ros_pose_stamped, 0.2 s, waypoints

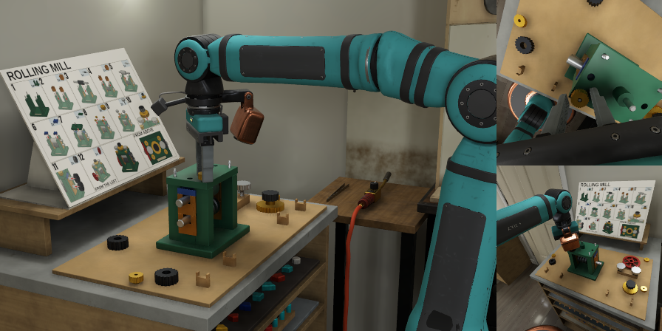R 503 -127 173, 0 0 -100, 59 -81 0, 34. Camera -54 1172 576, 33 -91 -27, -94 -34 0
pose: {position: {x: 0.5031, y: -0.1269, z: 0.1731}, orientation: {x: 0.951, y: 0.309, z: 0.002, w: 0.002}}
gripper: {position: 0.0343}

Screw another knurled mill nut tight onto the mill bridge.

pose: {position: {x: 0.5029, y: -0.1265, z: 0.1780}, orientation: {x: 0.951, y: 0.310, z: 0.002, w: 0.002}}
